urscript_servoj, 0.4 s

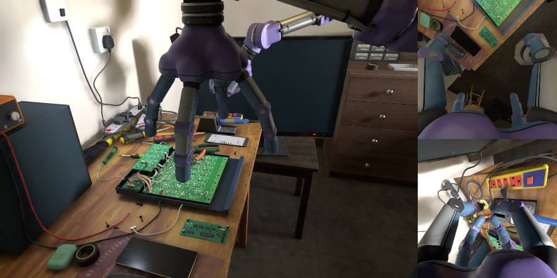R joints -16 75 97 66 -52 -65, 578 -655 143, 56 -19 -81, -3 97 -25, 28, tips 0 -25 178, 21 0 177, 0 22 177, -22 0 177. L joints 67 -23 39 43 -137 132, 737 -15 286, 0 0 -100, -47 -88 0, 195, tips 0 110 179, 110 0 179, 0 -110 179, -110 0 179. Camera 805 399 506, -15 -87 -48, -98 18 -3
servoj([-0.2760, 1.3088, 1.6858, 1.1580, -0.9081, -1.1398]) # right
rq_move(219) # right
set_thumb([0.000, -0.025, 0.178]) # right
set_index([0.021, 0.000, 0.177]) # right
set_middle([0.000, 0.022, 0.177]) # right
set_ring([-0.022, 0.000, 0.177]) # right
servoj([1.1726, -0.3990, 0.6800, 0.7483, -2.3966, 2.3089]) # left
rq_move(0) # left
set_thumb([0.000, 0.110, 0.179]) # left
set_index([0.110, 0.000, 0.179]) # left
set_middle([0.000, -0.110, 0.179]) # left
set_ring([-0.110, 0.000, 0.179]) # left

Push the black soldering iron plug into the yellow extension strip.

servoj([-0.2621, 1.2964, 1.6809, 1.1709, -0.9293, -1.1525]) # right
rq_move(214) # right
set_thumb([0.000, -0.026, 0.179]) # right
set_index([0.026, 0.000, 0.179]) # right
set_middle([0.000, 0.025, 0.179]) # right
set_ring([-0.026, 0.000, 0.179]) # right
